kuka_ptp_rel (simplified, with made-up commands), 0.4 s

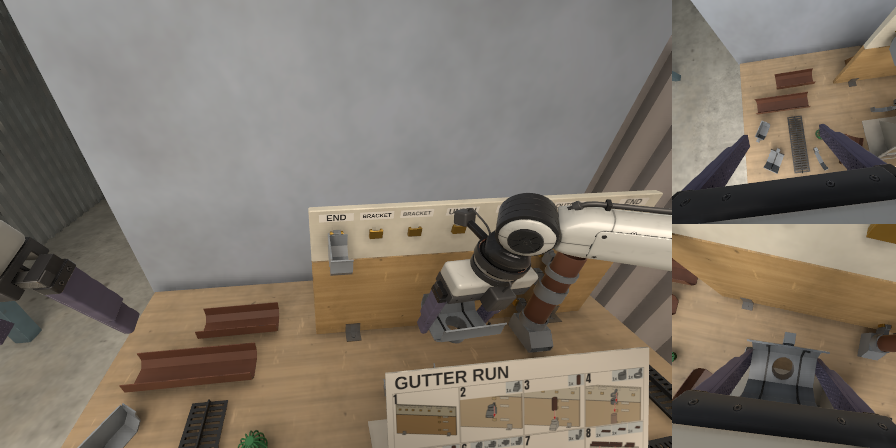R joints 100 60 -105 114 82 -74 52, 467 -267 223, 21 2 -98, 6 -100 -1, 109. L joints 144 69 -117 131 -78 86 -122, 388 280 392, 34 0 -94, 0 -100 0, 128. Torso joints 388. Base. Camera 159 -10 658, 83 -9 -54, -11 -99 0

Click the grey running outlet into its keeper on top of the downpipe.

R: PTP_REL {A1 3.13, A2 8.55, A3 4.03, A4 -9.26, A5 5.65, A6 -5.67, A7 -17.71}
R: GRIP(99.4)
